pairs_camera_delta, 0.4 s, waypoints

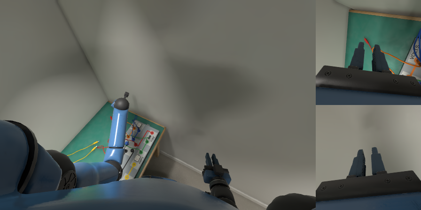R 253 251 611, 14 -43 89, -99 -13 9, 18. L -274 29 877, -37 13 92, 76 61 22, 22. Base. Camera 919, 0 -57 -82

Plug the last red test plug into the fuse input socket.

R: position x=+0 y=+0 z=+0 | L: position x=-55 y=+5 z=+49 rotation rx=+12.1 ry=+4.6 rz=-21.9 | base forward=+0 left=+0 turn_left=+0.0
